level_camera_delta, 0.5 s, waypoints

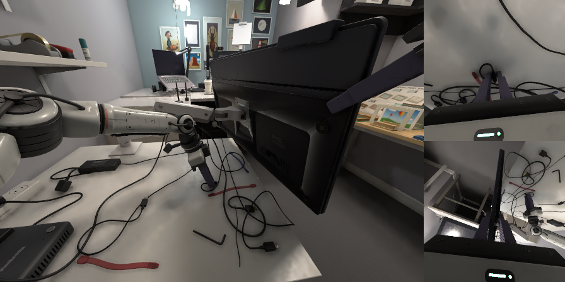R 247 50 269, -11 66 74, -93 19 -31, 24. L -5 387 432, 34 94 5, -14 0 99, 19. Base. Head 7 26. Camera 402, 0 44 90, 100 0 0

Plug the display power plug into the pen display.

R502498499501502500476 L501502499500500500481 B500500500
